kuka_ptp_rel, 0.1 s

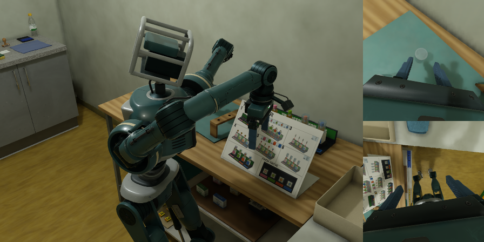R joints 134 18 -102 84 -49 97 -116, 413 -49 446, 0 0 -100, 0 -100 0, 110. L joints -4 111 -117 89 -53 -30 -114, -122 777 100, -9 64 -77, 99 13 0, 53. Torso joints 441. Base. Camera 691 -1011 1073, -43 75 -50, 88 48 -4

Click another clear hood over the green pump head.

R: PTP_REL {A1 0.02, A2 0.04, A3 0.01, A4 0.05, A5 0.01, A6 0.00, A7 0.02}
L: PTP_REL {A1 0.11, A2 -0.27, A3 -0.37, A4 -0.31, A5 -0.30, A6 -0.17, A7 0.62}
